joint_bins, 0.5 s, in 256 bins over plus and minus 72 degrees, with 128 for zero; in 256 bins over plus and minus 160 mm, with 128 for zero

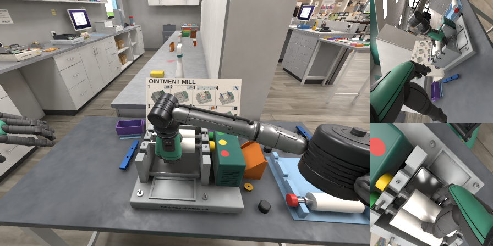R joints 85 9 -84 83 62 -88 -107, 550 53 953, 82 0 -57, -57 -1 -82, 44, tips 15 18 124, 21 78 126, 3 78 126, -12 78 122, -28 75 109. L joints 5 41 45 117 92 -98 -68, 397 402 1063, 50 -4 -86, -32 92 -23, 96, tips 15 12 123, 21 -106 124, 4 -106 125, -13 -107 122, -28 -104 102. Torso joints 268. Base. Head 3 30. Camera 136 5 1339, 81 4 -58, 5 -100 0

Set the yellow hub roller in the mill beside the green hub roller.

127 128 128 128 128 128 129 174 129 118 128 128 139 128 128 139 128 128 139 127 129 136 128 128 128 128 128 128 128 128 255 128 128 128 128 128 128 128 128 128 128 128 128 128 128 128 128 128 128 128 128 128
